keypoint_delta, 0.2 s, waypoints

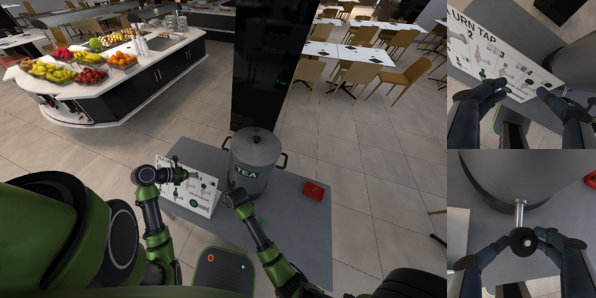R 78 826 299, 38 89 25, 91 -32 -24, 37, tips 0 -27 144, 12 27 146, -12 27 147. L -174 651 348, 15 90 41, 98 -19 5, 47, tips 0 33 145, 12 -32 147, -12 -32 147. Base. Camera 991, 0 78 63, 100 0 0

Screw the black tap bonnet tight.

R490500531544494459494504427t500530488i500475492m500475491 L500500500505499500496501500t500500501i500500500m500500500 B500500500
